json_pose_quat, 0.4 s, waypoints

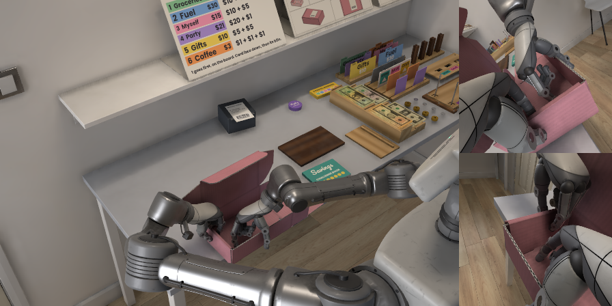R 580 44 24, -31 19 -93, 77 63 -13, 51, tips 11 5 134, 17 96 135, 7 47 80, -11 44 71. L 659 124 50, -1 -13 -99, -1 99 -13, 4, tips 16 -37 133, 17 -66 134, 7 -49 68, -11 -47 60. Base. Camera -199 664 1198, 63 -45 -63, -60 -80 -3
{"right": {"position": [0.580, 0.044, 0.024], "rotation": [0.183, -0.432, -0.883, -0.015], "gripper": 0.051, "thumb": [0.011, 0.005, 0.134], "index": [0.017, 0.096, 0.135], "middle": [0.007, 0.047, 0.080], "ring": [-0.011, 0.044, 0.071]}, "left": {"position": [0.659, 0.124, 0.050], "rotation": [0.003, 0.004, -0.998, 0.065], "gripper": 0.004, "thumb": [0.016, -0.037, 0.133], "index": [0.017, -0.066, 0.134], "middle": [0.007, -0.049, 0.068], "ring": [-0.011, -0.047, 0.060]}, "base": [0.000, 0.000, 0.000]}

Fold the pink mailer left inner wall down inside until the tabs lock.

{"right": {"position": [0.574, 0.040, 0.009], "rotation": [0.196, -0.435, -0.879, 0.012], "gripper": 0.036, "thumb": [0.011, 0.006, 0.134], "index": [0.016, 0.080, 0.135]}, "left": {"position": [0.662, 0.126, 0.056], "rotation": [0.000, 0.007, -0.993, 0.118], "gripper": 0.000, "thumb": [0.019, -0.066, 0.121], "index": [0.023, -0.036, 0.120]}}
